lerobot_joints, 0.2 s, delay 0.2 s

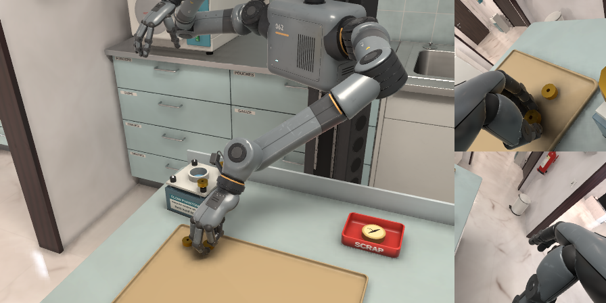R joints 38 71 -5 139 71 -104 58, 477 -225 1187, 1 0 -100, 100 0 1, 96, tips 17 -13 122, 29 106 123, 6 107 125, -18 107 121. L joints 76 65 -102 90 50 -37 77, 691 287 881, -1 0 -100, -99 -14 1, 18, tips 17 -30 123, 25 -65 124, 6 -65 124, -13 -40 60. Torso joints 668. Base. Camera 1141 962 1570, -53 -70 -49, -78 62 -3
{"right_j1.pos": 38.5, "right_j2.pos": 71.0, "right_j3.pos": -5.1, "right_j4.pos": 138.9, "right_j5.pos": 70.9, "right_j6.pos": -103.5, "right_j7.pos": 58.1, "right_grip.pos": 100, "right_thumb_x.pos": 16.9, "right_thumb_y.pos": -12.6, "right_thumb_z.pos": 122.0, "right_index_x.pos": 29.1, "right_index_y.pos": 106.0, "right_index_z.pos": 123.5, "right_middle_x.pos": 5.6, "right_middle_y.pos": 106.9, "right_middle_z.pos": 124.6, "right_ring_x.pos": -18.0, "right_ring_y.pos": 106.8, "right_ring_z.pos": 121.1, "left_j1.pos": 76.1, "left_j2.pos": 65.0, "left_j3.pos": -102.3, "left_j4.pos": 89.7, "left_j5.pos": 50.4, "left_j6.pos": -37.5, "left_j7.pos": 77.4, "left_grip.pos": 19, "left_thumb_x.pos": 17.0, "left_thumb_y.pos": -30.4, "left_thumb_z.pos": 122.9, "left_index_x.pos": 25.2, "left_index_y.pos": -65.4, "left_index_z.pos": 124.4, "left_middle_x.pos": 5.6, "left_middle_y.pos": -65.2, "left_middle_z.pos": 124.2, "left_ring_x.pos": -13.3, "left_ring_y.pos": -40.5, "left_ring_z.pos": 60.0, "t1.pos": 667.7, "forward.pos": 0.0, "left.pos": 0.0, "turn_left.pos": 0.0}

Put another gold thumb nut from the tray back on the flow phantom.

{"right_j1.pos": 38.7, "right_j2.pos": 71.1, "right_j3.pos": -5.0, "right_j4.pos": 138.7, "right_j5.pos": 71.1, "right_j6.pos": -103.7, "right_j7.pos": 58.1, "right_grip.pos": 100, "right_thumb_x.pos": 16.8, "right_thumb_y.pos": -12.6, "right_thumb_z.pos": 122.0, "right_index_x.pos": 29.1, "right_index_y.pos": 105.9, "right_index_z.pos": 123.5, "right_middle_x.pos": 5.6, "right_middle_y.pos": 106.9, "right_middle_z.pos": 124.6, "right_ring_x.pos": -18.0, "right_ring_y.pos": 106.8, "right_ring_z.pos": 121.1, "left_j1.pos": 83.1, "left_j2.pos": 68.2, "left_j3.pos": -99.6, "left_j4.pos": 96.5, "left_j5.pos": 56.0, "left_j6.pos": -49.3, "left_j7.pos": 80.4, "left_grip.pos": 4, "left_thumb_x.pos": 18.1, "left_thumb_y.pos": -41.5, "left_thumb_z.pos": 119.9, "left_index_x.pos": 24.3, "left_index_y.pos": -59.4, "left_index_z.pos": 123.0, "left_middle_x.pos": 5.6, "left_middle_y.pos": -59.6, "left_middle_z.pos": 122.5, "left_ring_x.pos": -13.3, "left_ring_y.pos": -41.9, "left_ring_z.pos": 57.3, "t1.pos": 666.1, "forward.pos": 0.0, "left.pos": 0.0, "turn_left.pos": 0.0}
